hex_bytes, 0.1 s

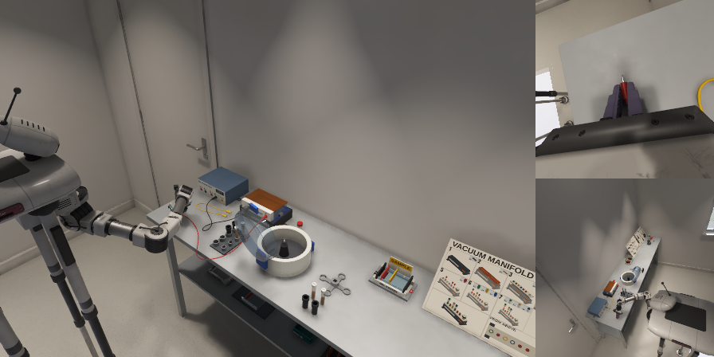R -504 1161 1553, -40 83 39, 70 0 72, 11. Base. Camera 1177, 0 52 85, 100 1 0

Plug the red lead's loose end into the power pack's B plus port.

87181D75D7C480085BFFF800800800
